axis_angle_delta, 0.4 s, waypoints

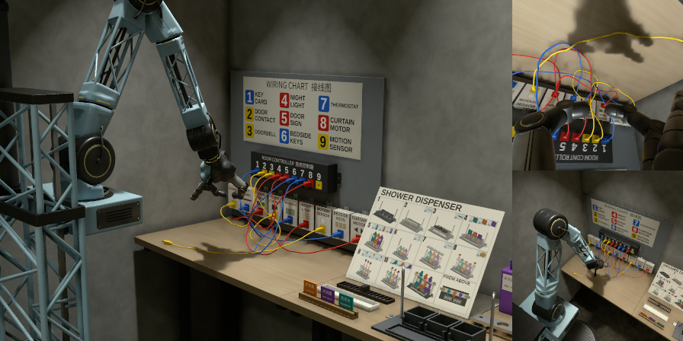R 604 -10 197, 56 17 -81, -31 95 -2, 23, tips 0 -24 158, 30 125 157, 0 22 160, -30 125 157. Base. Camera -885 -1632 700, 69 70 -18, 71 -70 0

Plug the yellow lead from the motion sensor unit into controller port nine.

position: -3.2 8.6 -5.0; rotation: 0.02 0.19 0.98 26.3; gripper: 2.2; thumb: 0.0 0.0 0.0; middle: 0.0 0.0 0.0; ring: 0.0 0.0 0.0
base: 0.0 0.0 0.0
